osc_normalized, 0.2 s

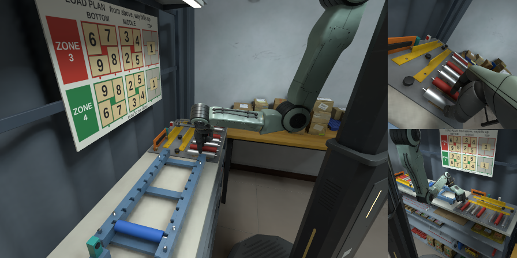R 377 300 922, 6 -6 -100, 78 -63 9, 20, tips 20 29 149, 20 83 150, 8 52 90, -13 49 79. Base. Camera -343 676 1385, 83 -38 -41, -41 -91 2

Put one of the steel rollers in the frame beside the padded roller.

[-0.006, -0.002, -0.059, 0.000, 0.000, 0.000, 0.66, 0.000, 0.000, 0.000, 0.000, 0.000, 0.000, 0.000, 0.000, 0.000, 0.000, 0.000, 0.000, 0.000, 0.000, 0.000]
